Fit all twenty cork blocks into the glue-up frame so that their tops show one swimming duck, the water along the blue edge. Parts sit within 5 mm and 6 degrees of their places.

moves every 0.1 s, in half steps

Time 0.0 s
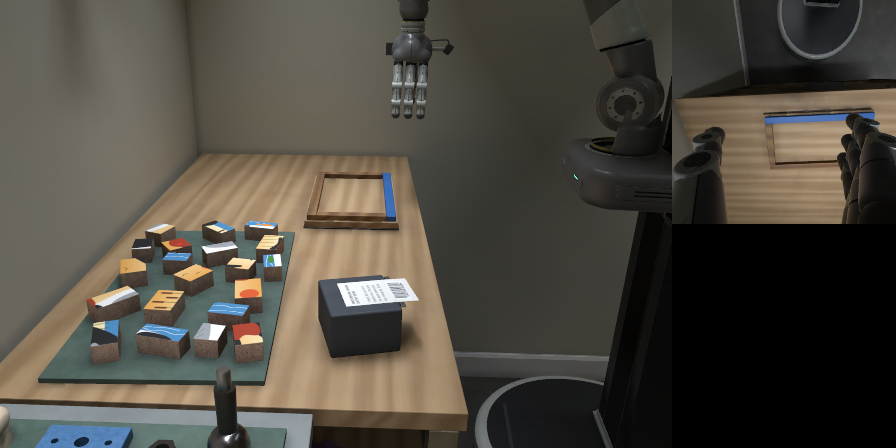C523 R549576645500600500485500401152t500408676i530590678m500590678r470590678e625471593

hold
Ri500503499r500503499
Ri500513494r500513494
Ri500520490r500520490
Ri500528482r500528482
Ri500522485r500522485
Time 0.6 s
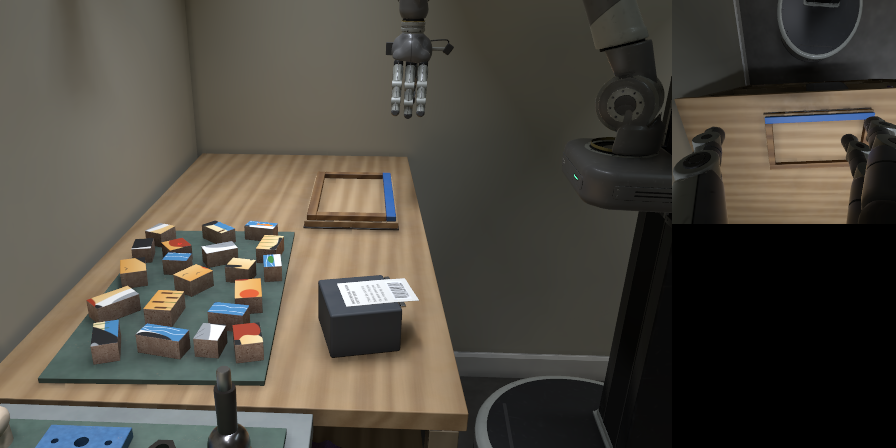C523 R549576645500600500485500401152t500407676i530613666m500590678r470613666e625471593

Ri500515489r500515489
Ri500508494r500508494
hold
Rt500501500m500499500
R496498492500510498500t500509500m500491500
R489492479500526496500t500512500m500488500
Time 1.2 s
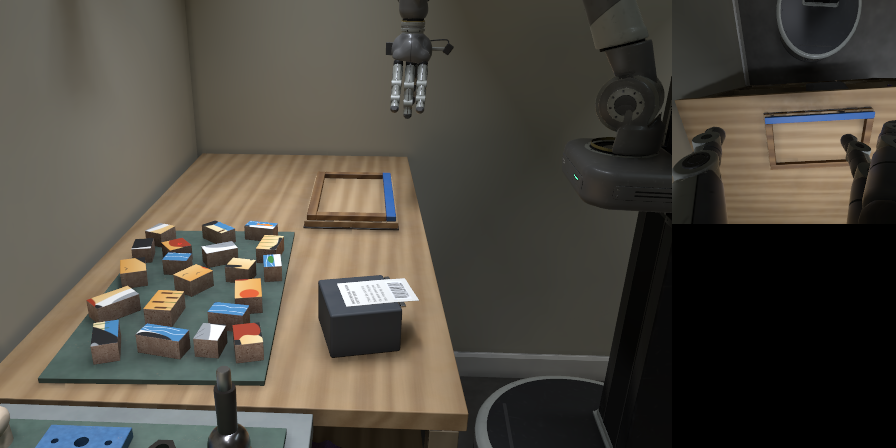C523 R549576645500600500482500402152t500409676i530624658m500588679r470624658e625471593

R478486461498550494500t500511500m500489500
R469482445498572492500t500509499m500490499
R463482436496582490500t500508499m500489499
R461482432494586492500t500507500m500489500
R463482434492586492500t500507500m500488500
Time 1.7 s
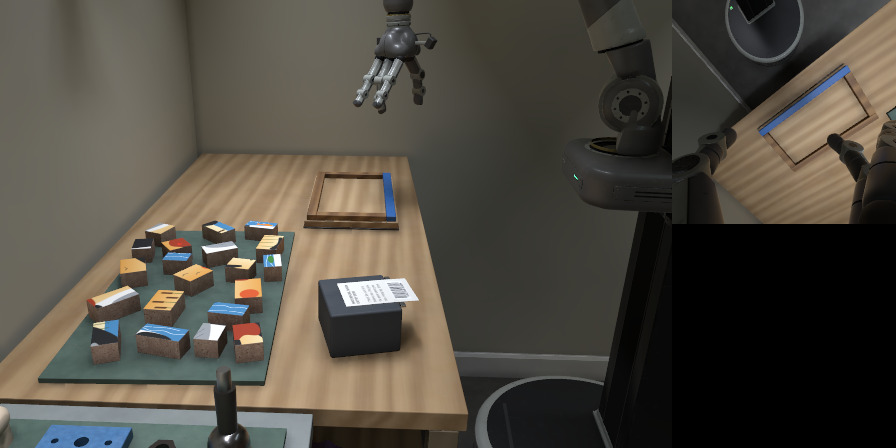C523 R540572630506600494425501434121t500425676i530623658m500569678r470623658e620473589

R465482436490586494500t500507500m500488500
R465484436490586496500t500508500m500490500
R465486434488586499500t500508500m500495500
R465486434488586501500t500508500m500497500
R465488434488586501500t500509500
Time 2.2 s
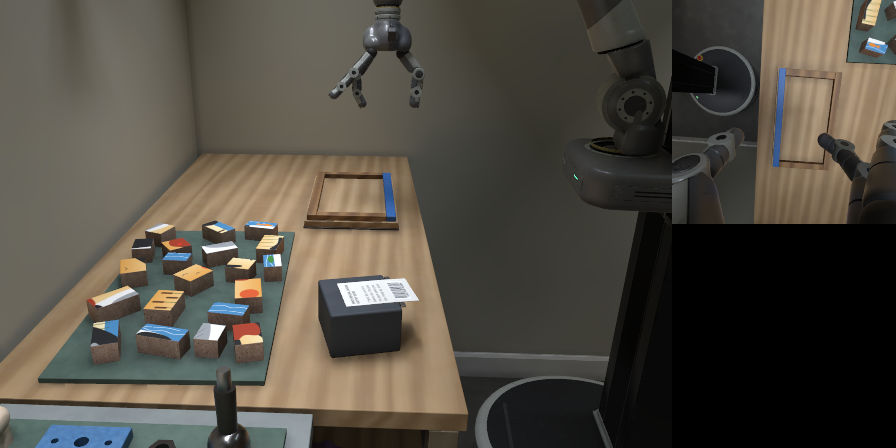C523 R530567611499598482401501510099t500434676i530623658m500557678r470623658e618473584

R467490438488582503500t500500499i500501499m500495500r500501499
R471492439490578504500t500508500i500498501m500481499r500498501
R473492441492574506500t500503500i500501499m500501500r500501499
R473492443494570508500t500505500m500504500
R473494447494568508500t500502500
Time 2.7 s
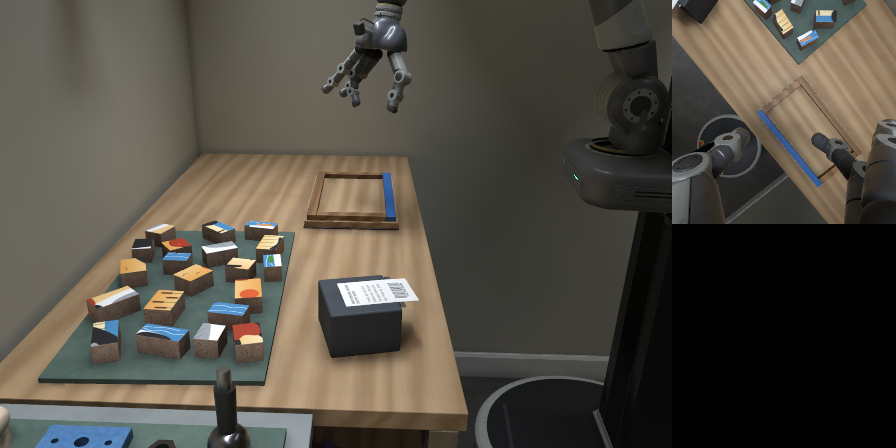C523 R522565596483597481429502570084t500441676i530620661m500548678r470620661e624469577

R476494451494564508500i500505496r500505496
R478496453496560508500m500502500
R478498453498558508500i500502498r500502498
R478498453498556508500
R478498455498554508500
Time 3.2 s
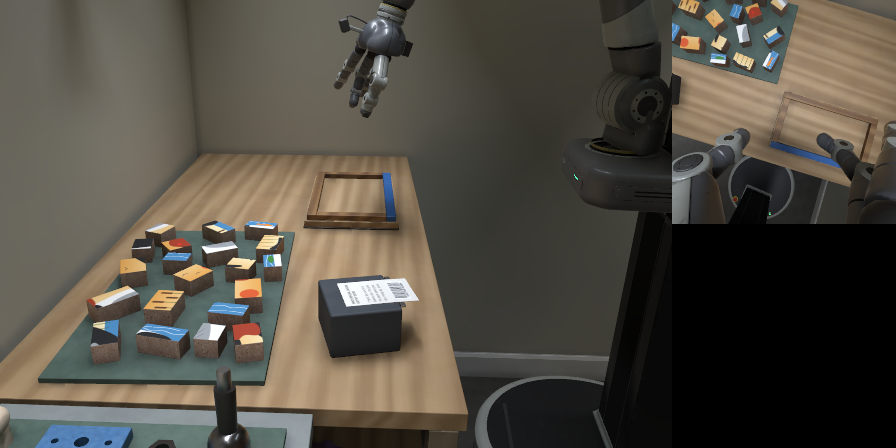C523 R515564582467594494486501599090t500442676i530624657m500555678r470624657e630467572

R480500461498548506500
R484498467500538506500
R489498477500528504500
R493500486500518502500
R496502494500508502500
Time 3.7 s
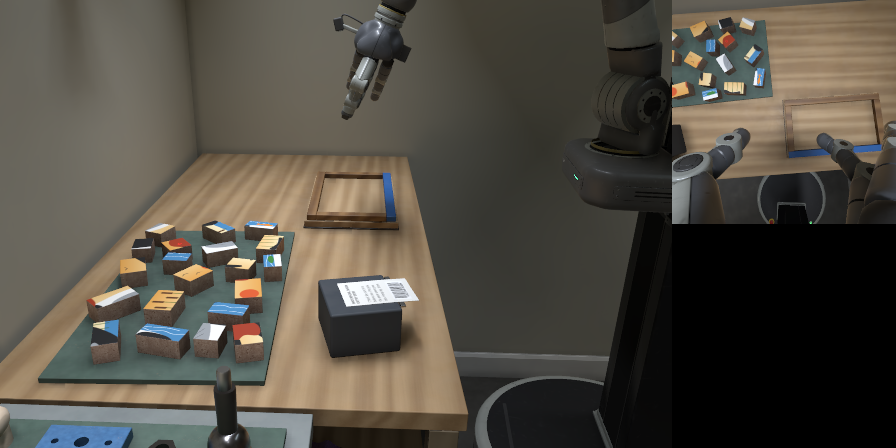C523 R511564574463593505518502598090t500442676i530624657m500555678r470624657e630468568

hold
R502498500500500500500
hold
R500500500
B500500502
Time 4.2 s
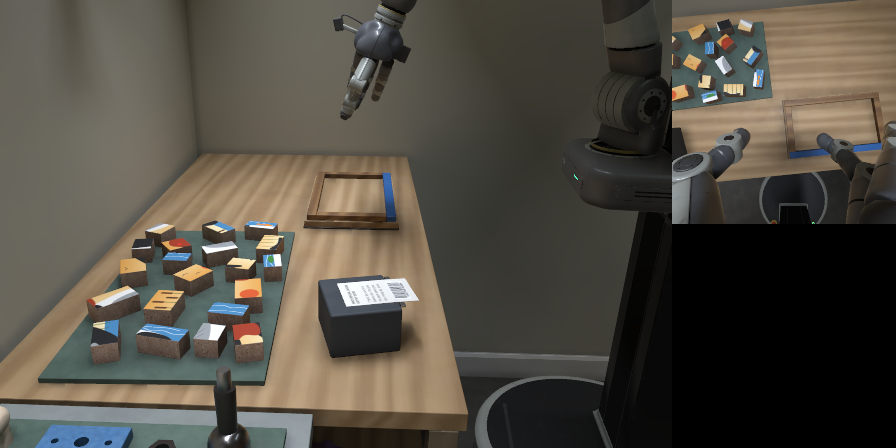C523 R511564574462592505519502598090t500442676i530624657m500555678r470624657e630468568

B500500507
B500500515
B500500523
R500500498 B500500531
R500500498 B500500539
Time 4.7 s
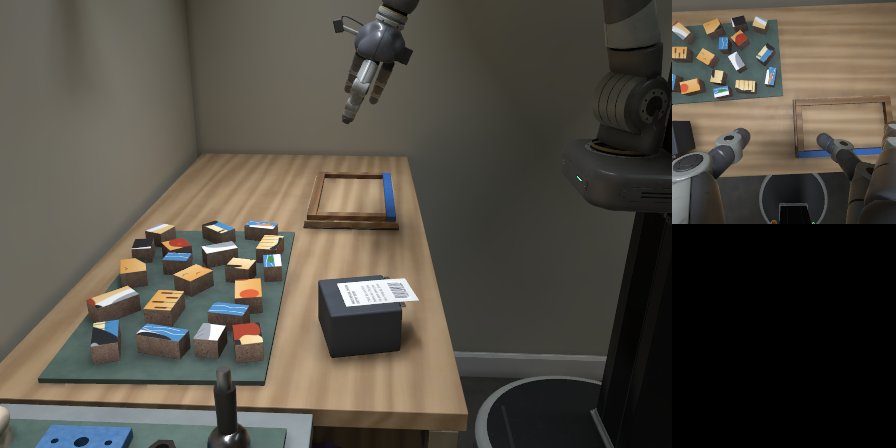C523 R511564565462592503514502599090t500442676i530624657m500555678r470624657e630468565

B500500547
R500500498 B500500554
B500500559
B500500564
B500500569
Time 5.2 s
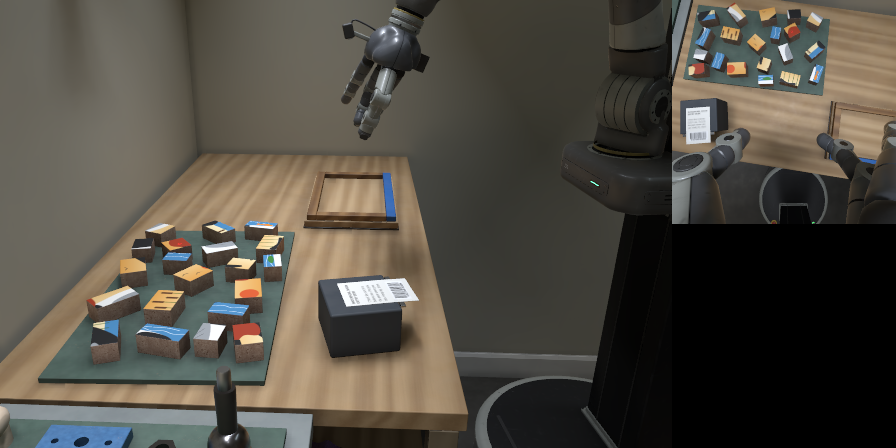C523 R516564529462593495492502600090t500442676i530624657m500555678r470624657e632468556

R502498499 B500500574
B500500577
B500500579
R500500500 B500500581
B500500582
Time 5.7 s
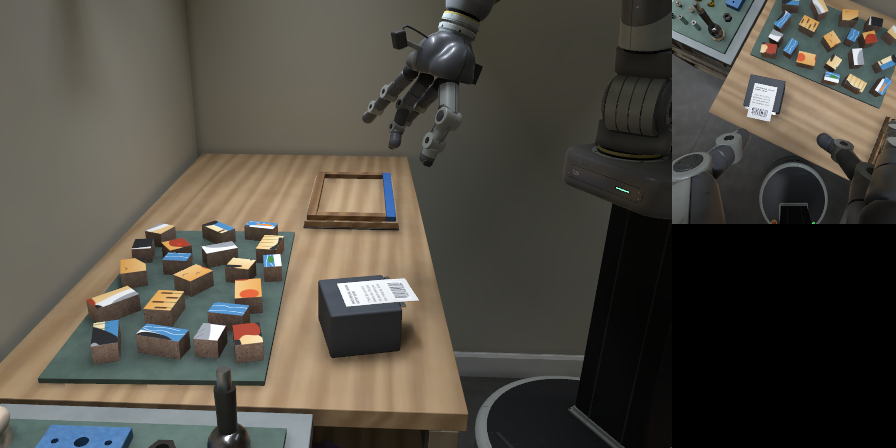C523 R532564490465593485466502594090t500442676i530624657m500555678r470624657e638468546

B500500582
B500500581
B500500579
B500500576
B500500573
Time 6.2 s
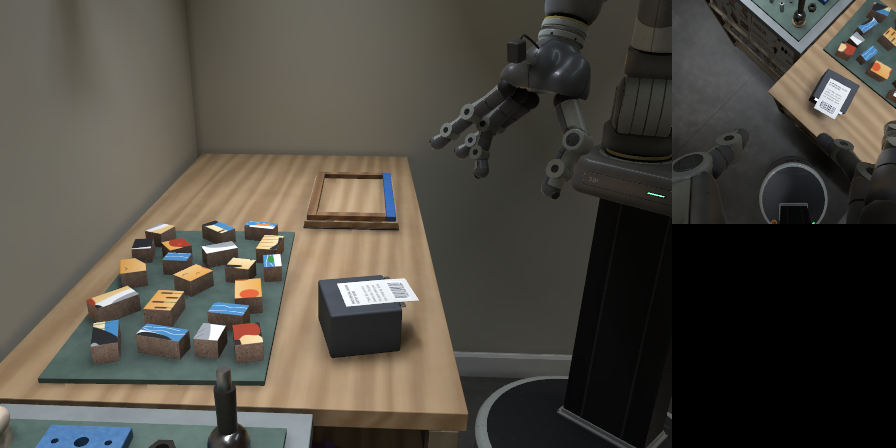C523 R567564448472593475437502577090t500442676i530624657m500555678r470624657e647468537

B500500569
R498500501 B500500563
B500500557
B500500551
B500500545
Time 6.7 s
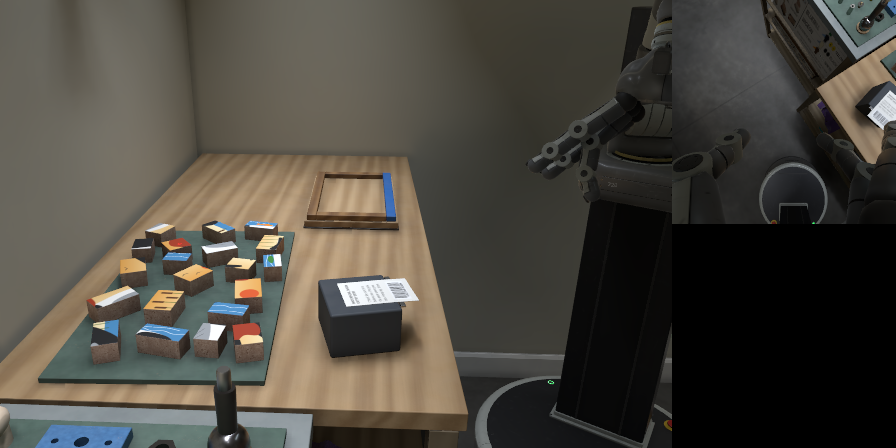C523 R598564427479593469420502561090t500442676i530624657m500555678r470624657e655468532

R498500501 B500500538
B500500530
B500500522
R498500501 B500500513
hold
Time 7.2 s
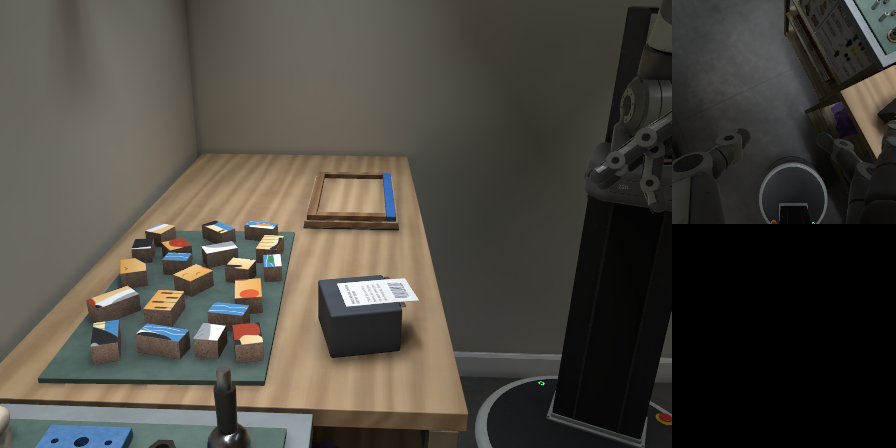C523 R613564421482592467415502552090t500442676i530624657m500555678r470624657e659468531

R498500501 B507500501
B519500500
B531500500
B542500500
B551500500
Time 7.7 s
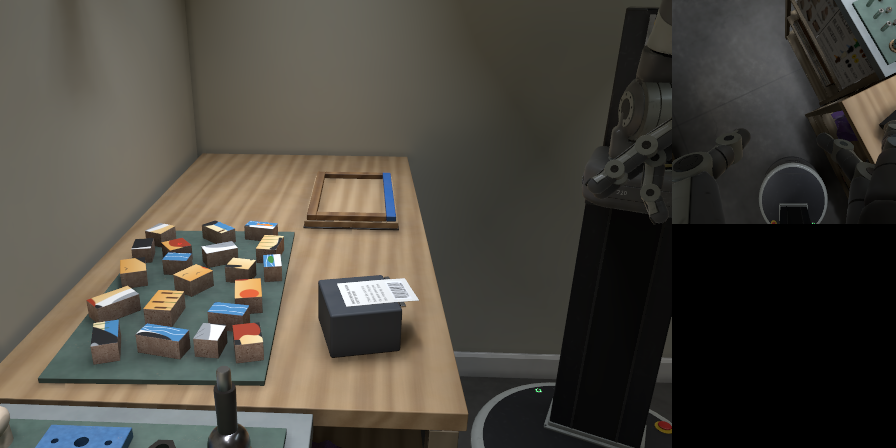C523 R607564410482592466414502552090t500442676i530624657m500555678r470624657e654468520

B558500500
B562500500
B563500501
B560500501
B555500501
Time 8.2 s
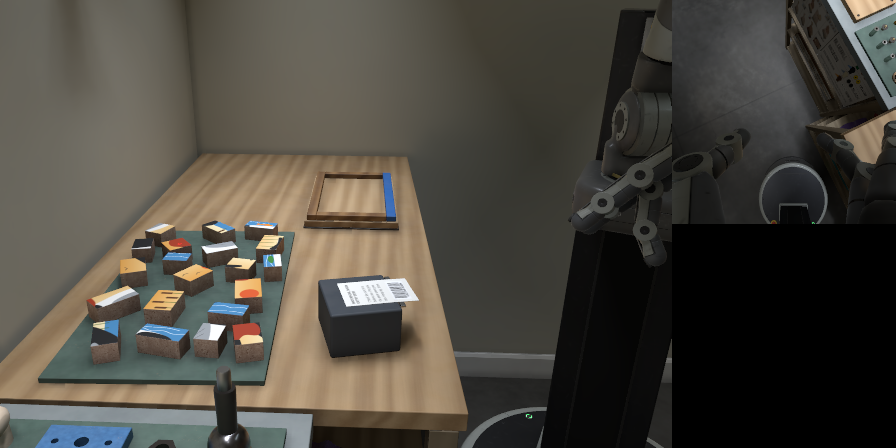C523 R592564380482593466414502551090t500442676i530624657m500555678r470624657e638468491

B547500500
B538500500
B525500500
B512500500
B503500497
